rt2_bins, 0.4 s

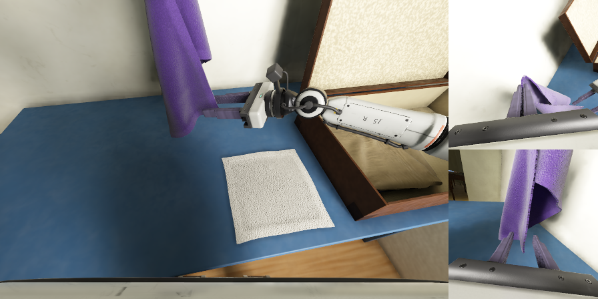R 557 35 165, 38 86 -33, 92 -39 5, 51. L 582 113 556, 86 -16 -49, -44 -73 -52, 3. Base. Head 0 52. Camera 146 0 479, 62 0 -78, 0 -100 0

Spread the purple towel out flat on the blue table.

0 128 128 128 128 128 128 255 128 128 128 128 128 128 254 128 128 128 128 128
